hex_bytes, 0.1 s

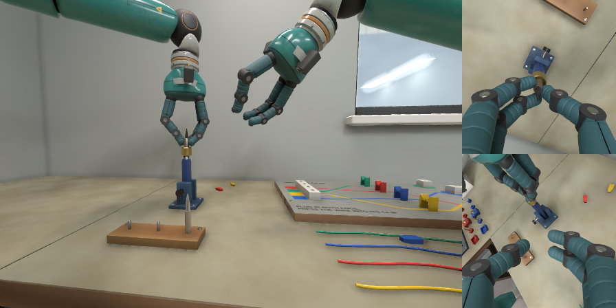R 29 -61 329, -64 73 23, 65 36 67, 22, tips 0 -20 146, 12 19 146, -12 19 146. L -101 -10 389, -1 100 0, -96 -1 -28, 0, tips 0 10 145, 12 -11 146, -12 -3 145. Base. Camera 122, 0 6 100, 100 0 0

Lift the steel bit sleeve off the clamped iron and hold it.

800800800800800800D2B8008008008008008008008008008058057E1800800800FFF800800800800800800800800800800800800
